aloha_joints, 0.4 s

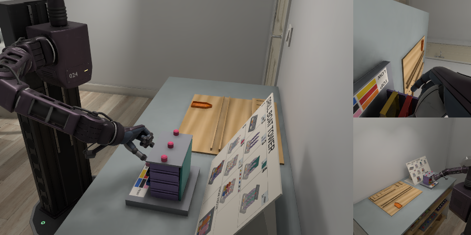R joints 100 52 -122 82 -10 35 30, 596 -173 912, 72 28 -64, -35 94 2, 33, tips 12 8 104, 13 70 105, 6 36 62, -8 34 55, -18 33 50. Torso joints 601. Base. Camera 1050 -755 1419, -47 75 -47, 84 54 1
[1.743, 0.907, -2.128, 1.430, -0.179, 0.615, 0.517, 0.41, 0.012, 0.008, 0.104, 0.013, 0.070, 0.105, 0.006, 0.036, 0.062, -0.008, 0.034, 0.055, -0.018, 0.033, 0.050, 0.601, 0.000, 0.000, 0.000]

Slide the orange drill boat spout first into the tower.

[1.821, 0.927, -2.205, 1.731, -0.241, 0.360, 0.615, 0.47, 0.012, 0.005, 0.104, 0.013, 0.074, 0.105, 0.006, 0.037, 0.061, -0.008, 0.034, 0.055, -0.018, 0.033, 0.050, 0.601, 0.000, 0.000, 0.000]
